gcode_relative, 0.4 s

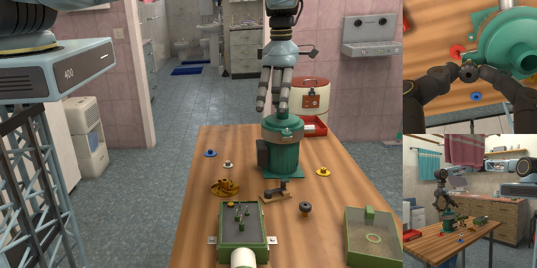R 643 259 197, 0 0 -100, -32 -95 0, 23, tips 0 -26 175, 30 126 156, 0 21 177, -30 126 156. Base. Camera 486 -658 488, -8 92 -39, 100 6 -7

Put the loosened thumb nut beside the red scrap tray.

G91 G1 X0.0 Y1.6 Z14.2 A0.0 B0.0 C-5.0 S7.4
M100 (thumb) 0.0 3.0 0.2
M100 (middle) 0.0 -3.8 0.4
